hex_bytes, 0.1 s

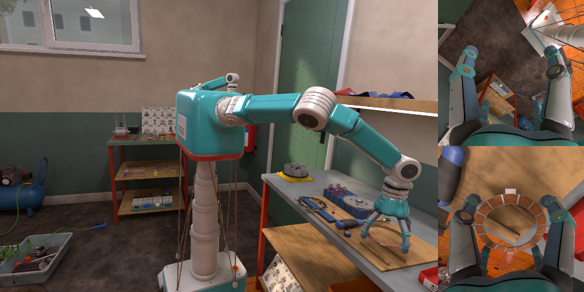R 512 415 617, 0 100 -1, 9 -1 -100, 122, tips 0 -69 124, 67 0 123, 0 66 123, -68 0 123. L 88 152 1601, 0 100 0, 36 0 -93, 126, tips 0 73 123, 73 0 123, 0 -73 123, -73 0 123. Base. Camera 482, 1 24 97, 100 -3 0

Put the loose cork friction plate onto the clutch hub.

8028037E0800800800273800800800800800800800800800800800800800800800800800800000800800800800800800800800800800800800800800800
